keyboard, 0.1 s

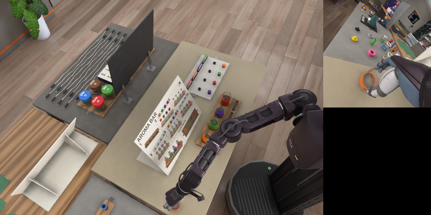R -31 1159 228, 0 100 0, -86 0 -52, 49, tips 13 10 104, 20 71 105, 5 72 105, -9 34 55, -18 33 50. Base. Camera 1201, -7 83 55, 100 8 0

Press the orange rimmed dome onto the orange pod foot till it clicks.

> z4 index -1 0 0
